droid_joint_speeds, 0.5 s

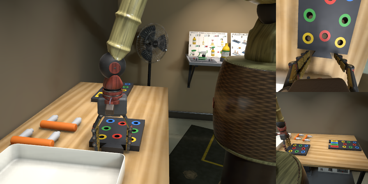R joints -31 58 2 100 0 19 103, 532 307 27, 0 0 -100, -95 -32 0, 91. Torso joints 364. Base. Camera 278 953 444, 24 -92 -31, -96 -27 3

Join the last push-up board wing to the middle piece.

[0.02, -0.01, 0.01, 0.01, 0.00, -0.01, -0.02, 0.40, 0.000, 0.000, 0.000, 0.000]
